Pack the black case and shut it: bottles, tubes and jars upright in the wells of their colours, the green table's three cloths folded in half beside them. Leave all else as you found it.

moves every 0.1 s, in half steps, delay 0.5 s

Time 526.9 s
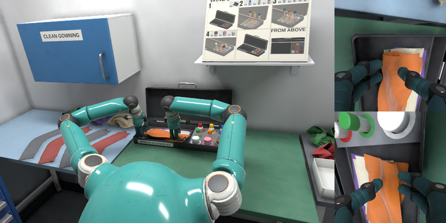C524 R500659524514591538470541414024t500479646i512520647m488520647e557608463 L456659541514591538530459586023t500521646i512480647m488480647e377619497

R498488495t500498500i500502500m500502500 L498486495t500502500i500498500m500498500
R497476488499500502500 L496474490
R496466483497500503500t500497500i500503500m500503500 L496466483497500501500t500503500i500497500m500497500
R497460481492500503500 L500462480492500503500
R498460480488500503500t500497500i500503500m500503500 L500462478487500505500t500503500i500497500m500497500
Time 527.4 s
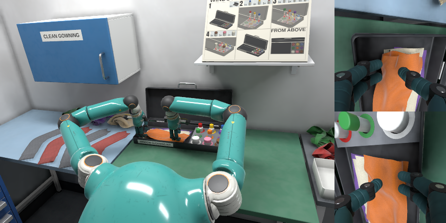C524 R500659524514591538470541414024t500479646i512520647m488520647e557608463 L456659541514591538531460586024t500521646i512480647m488480647e377619497

R499462478485500505500 L502462479487500505500
R499462478487500505500t500498500i500502500m500502500 L502464479487500505500t500502500i500498500m500498500
R499468482490500504500 L501470481488500503500
R499476487490500502500t500499500 L502476486490500504500t500501500
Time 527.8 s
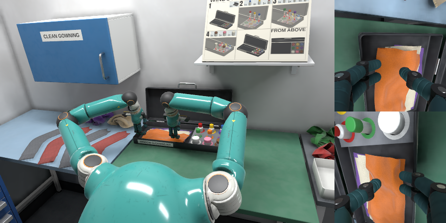C524 R499653521513592536469539413029t500477646i512522647m488522647e557605462 L455653538513592537531461587029t500523646i512477647m488477647e377616496

R499484491493500501500 L500484489
R500490494496500500500 L500492494497500501500
hold
hold
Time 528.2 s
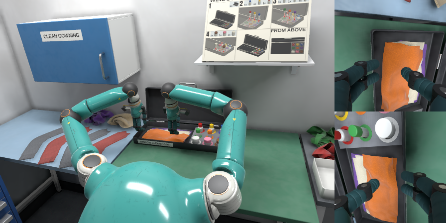C524 R499645516509596527468529410034t500474646i512525647m488525647e557602461 L455645533510596527532471590034t500526646i512475647m488475647e381613497

hold
R505500493499500502500i500501500m500501500 L506490502503500499500
R513498486t500499500e517494490 L512478503505500498500t500498500i500502500m500501500
R524494473497500501500e529490482 L520458504512500497500t500499500i500501500
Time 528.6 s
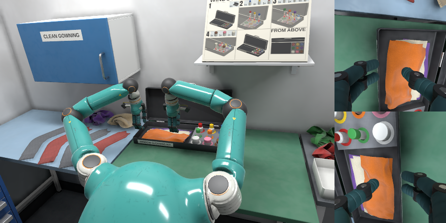C524 R499642514508597523468524408035t500473646i512525647m488525647e556601460 L455642531508597523533475591035t500527646i512474647m488475647e383611498

R530492460t500499500i500501500m500501500 L527442507518500493500
R534494456497500501500 L533434510521500492500t500496499i500504499m500504499
R537494455495500502500t500499500i500501500m500501500 L533434510520500493500t500497500i500503500m500503500e524472499
R538494455 L533436510520500493500t500495499i500504499m500503499
R536492457496500500500t500499500i500501500m500501500 L535436510521500492500t500498500i500502500m500502500
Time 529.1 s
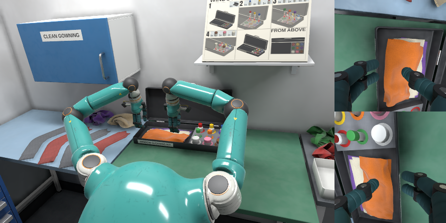C524 R500641513508597522468524408036t500473646i512526647m488526647e558600459 L457639531509596525533473591034t500526646i512475647m488475647e384611498

R536492457496500500500 L539440515520500493500t500497499i500503499m500502499
R536496457495500502500t500499500i500501500m500501500e537496468 L547446518518500494500t500500501i500501500m500501500
R539498458495500502500 L552452520513500495500t500498500i500502500m500501500
R541500461t500499500i500502500m500502500 L554454521513500495500t500500501i500500501m500501501
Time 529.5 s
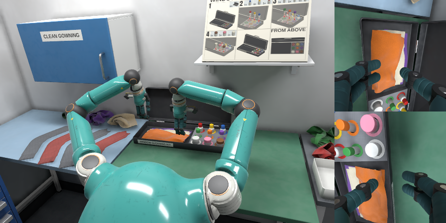C524 R509640502507598520468521408038t500472646i512527647m488527647e570599453 L464624534515590540530457585028t500523645i512478647m488478646e390604498

R541502461496500500500t500499500 L556456522513500495500t500497499i500502500m500501500
R542504461t500498500 L558458522513500495500t500499500i500501500m500502500
R542504463497500501500 L557460524512500497500t500500501
R542504463497500501500i500501500m500501500 L557458524512500497500t500501500m500499500
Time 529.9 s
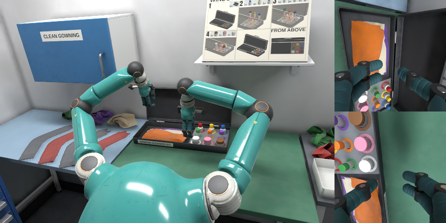C524 R517638493506598517467518407040t500471646i512528647m488528647e579599446 L474611537519583552528444578023t500521645i512480646m488480646e400599500

R544506462496500500500e534504456 L556458522513500495500m500501500
R544506462496500500500t500499500i500502500m500502500 L555458523513500495500t500499499m500499500
R542504463497500501500 L557470530512500497500t500496499i500502499m500502500
R542504463497500501500t500498500 L557484539510500496500t500499500i500501500
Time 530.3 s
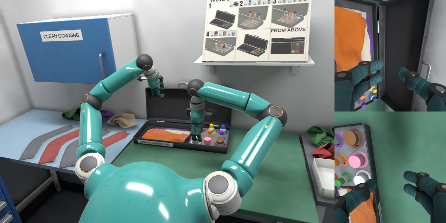C524 R525639485505599515467516407042t500470646i512529647m488529647e585601440 L485602542521578559526437574021t500519645i512481647m488480646e409596500

R543504464496500500500 L549506549508500497500t500498499i500503499
R543504464i500501500m500501500 L540524554505500498500t500501500i500499500m500499500
R542506463497500501500 L537534557505500498500t500501501i500500501m500500501
R542504463497500501500t500499500i500502500m500502500 L536532554i500499501
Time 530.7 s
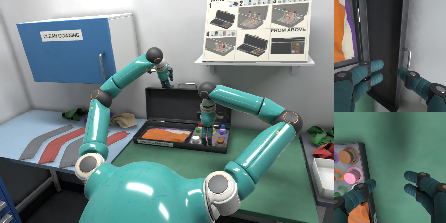C524 R536640476504599513467513406045t500469646i512530647m488530647e595603428 L499592548524571566524430567021t500519645i512482646m488481646e425591498

R536504467496500500500 L531528546503500499500m500501500
R528504475 L524522536
R517502485 L514516523503500499500
R510500491 L510510513
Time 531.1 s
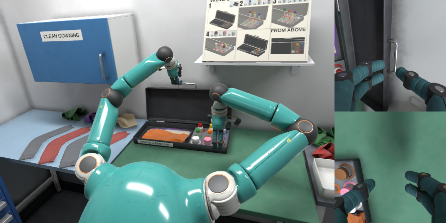C524 R544641469504599511467511406047t500467646i512531647m488531647e600605420 L508593558525568569523427564017t500517644i512483646m488482646e433593498

L504504506
hold
R500500500
hold
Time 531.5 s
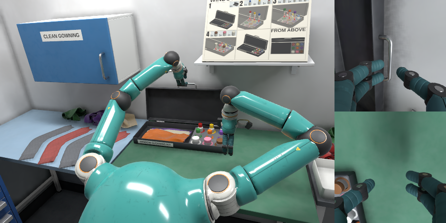C524 R552642462503600508467509406049t500467646i512533647m488533647e604608409 L515599568525566571522425562019t500519646i512482647m488483647e441597498

hold
L501502503
L500504504
L501508507
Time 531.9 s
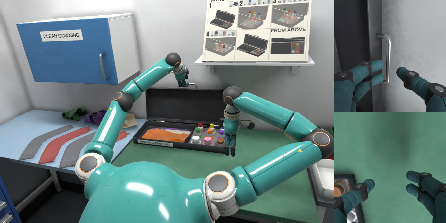C524 R554642460503600508467509406049t500466646i512533647m488533647e605608408 L516601570525566571522425562019t500519646i512482647m488483646e442598498

L502512510
L504514510
L504514510
L503514512
L503512512
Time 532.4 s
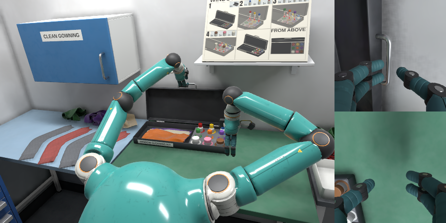C524 R554642460503600508467509406049t500466646i512533647m488533647e605608408 L516601571525566571522425562019t500519646i512482647m488483646e443598499

L504510510
L503506508
L502504505
L501502503
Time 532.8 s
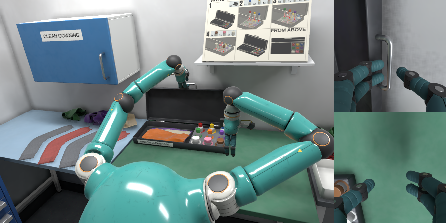C524 R554642460503600508467509406049t500466646i512533647m488533647e605608408 L517604573525566571522425562019t500519646i512482647m488483646e443599499

hold
hold
Lt500495500i500505500m500504500
Lm500505500
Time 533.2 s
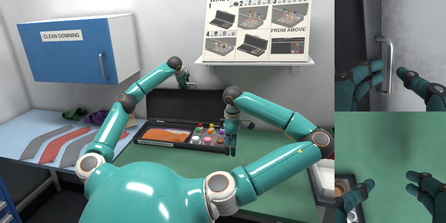C524 R554642460503600508467509406049t500466646i512533647m488533647e605608408 L518606575525566571522425562019t500519646i512482647m488483646e445601499

Lt500495500i500506500
Lt500495500i500506500m500505500
Lt500495500i500506500m500505500
Lt500497500i500500499m500500499
Lt500496498i500504498m500503499
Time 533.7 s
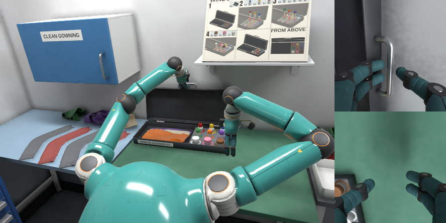C524 R554642460503600508467509406049t500466646i512533647m488533647e605608408 L518606575525566571522425562015t500516646i512484647m488484647e445601499

Lt500492496i500508496m500506497
Lt500490495i500511496m500509497
hold
L500500500t500490495
hold
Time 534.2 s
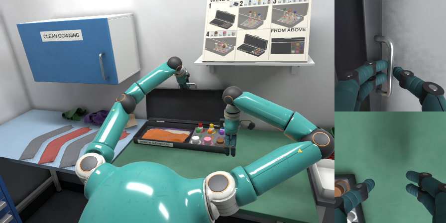C524 R554642460503600508467509406049t500466646i512533647m488533647e605608408 L518606575525566571522425562007t500512646i512487647m488487647e445601499

Lm500509497
hold
L499500497
L497498492503500499500
L497498488505500498500
L495496485505500498500
L494496482505500498500
L492496479508500497500
L491496475510500496500e460494507
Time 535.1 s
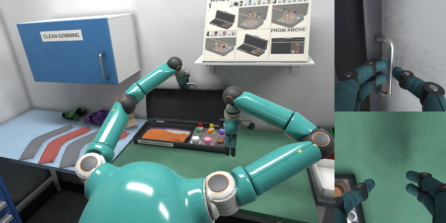C524 R554642460503600508467509406049t500466646i512533647m488533647e605608408 L518606575525565571522424562005t500511645i512489647m488489647e445601499

L490498472510500496500
L489500469510502496500
L487500469510502496500
L487502469510500496500
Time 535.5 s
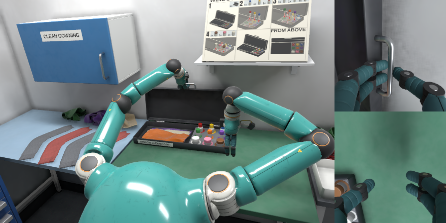C524 R554642460503600508467509406049t500466646i512533647m488533647e605608408 L517606572526561574520421558005t500511645i512489647m488489647e440601501

L489502469510500496500
L488504467512500497500
L486506466513500495500
L486506466513500495500
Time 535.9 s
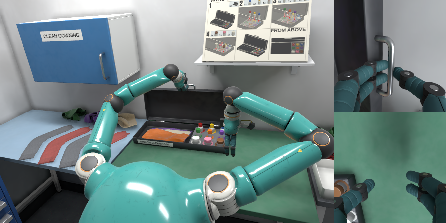C524 R554642460503600508467509406049t500466646i512533647m488533647e605608408 L515605566529553580518415550005t500512645i512489647m488489647e431601503

L486508466512500497500
L486510466510500498500
L485510468505500498500
L487510469503498499500e486494496
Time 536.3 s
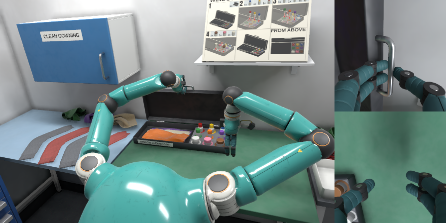C524 R554642460503600508467509406049t500466646i512533647m488533647e605608408 L512605558531543585514410540005t500512645i512490647m488489647e422602504

Re500496496 L486512470
L486512470
L486514470496500500500
L486514472495500502500
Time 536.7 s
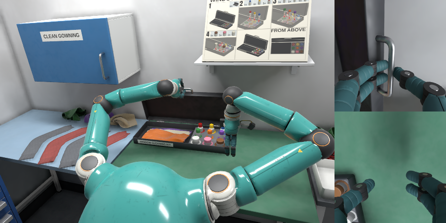C524 R554642460503600508467509406049t500466646i512533647m488533647e605608408 L509606551532535588512406533005t500512645i512490647m488489647e418602504

L486516472494500504500
L486516472492498503500
L485518474492498503500
L487518475492500503500
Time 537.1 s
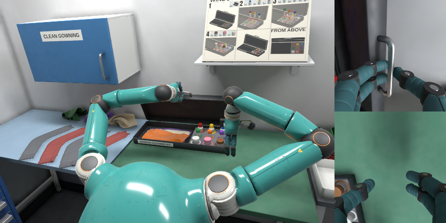C524 R554641460503600508467509406049t500466646i512533647m488533647e604607407 L507608544532534589511406532005t500511645i512489647m488489647e416601503

L486518477
L487518479495498502500
L488516482495498502500
L489514485495500502500
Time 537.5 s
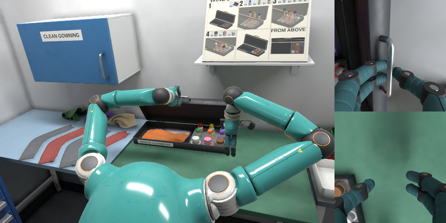C524 R554642460503600508467509406049t500466646i512533647m488533647e604607407 L505611537531538587513407536004t500511645i512489647m488489647e414601503

L489510489e495494496
L492508494497498501500t500491497m500509495
L493504497497498501500
L494502500
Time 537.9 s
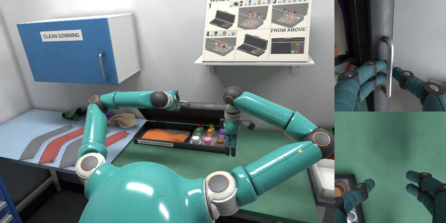C524 R554642460503600508467509406049t500466646i512533647m488533647e604607407 L503615531531541586514409539004t500511644i512489647m488489647e413601503

hold
hold
hold
L496498498497500501500
